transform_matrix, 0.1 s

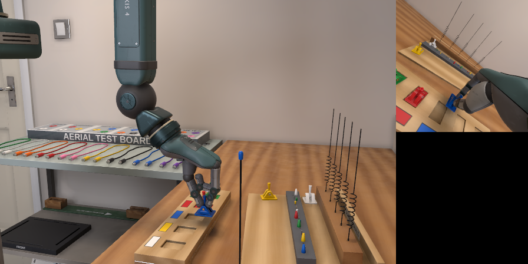R 138 -477 67, 6 -6 -100, 6 -100 7, 0, tips 15 38 124, 16 55 126, 7 44 68. Base. Camera -522 -756 342, 90 40 -19, 40 -92 -1
matrix: 0.997 0.056 0.060 0.138 0.060 -0.996 -0.063 -0.477 0.056 0.066 -0.996 0.067; gripper: 0.000; thumb: 0.015 0.038 0.124; index: 0.016 0.055 0.126; middle: 0.007 0.044 0.068
base: 0.000 0.000 0.000

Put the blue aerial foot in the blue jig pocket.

matrix: 0.994 0.082 0.070 0.150 0.086 -0.995 -0.057 -0.452 0.065 0.063 -0.996 0.058; thumb: 0.016 0.044 0.123; index: 0.017 0.048 0.124; middle: 0.006 0.044 0.067
